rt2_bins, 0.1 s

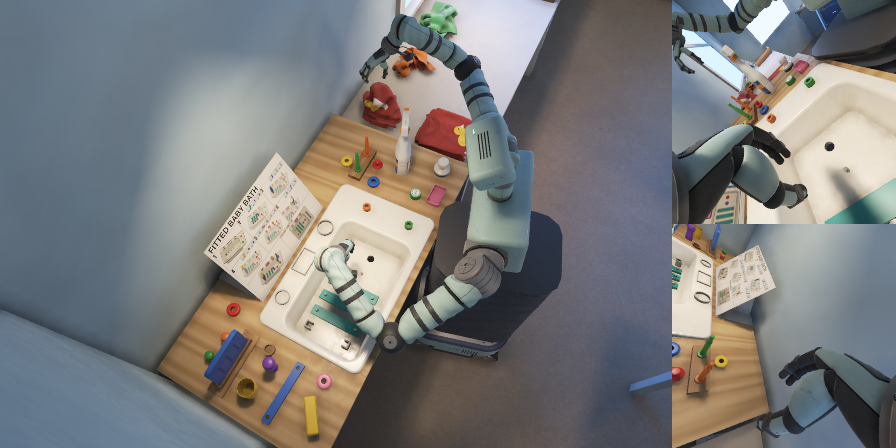R 498 -423 393, 0 0 -100, 91 42 0, 50, tips 12 8 105, 18 71 106, 3 71 105. L 470 177 175, 0 1 -100, 12 99 1, 37, tips 13 -14 104, 18 -64 105, 4 -65 105. Base. Camera 252 766 1597, 18 -44 -88, -97 -24 -8

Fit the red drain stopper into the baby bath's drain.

0 128 128 128 128 128 128 97 128 128 128 128 128 128 128 128 128 127 110 133 128 128 132 133 128 128 128 128 128 128 128 128 128 128 128 128
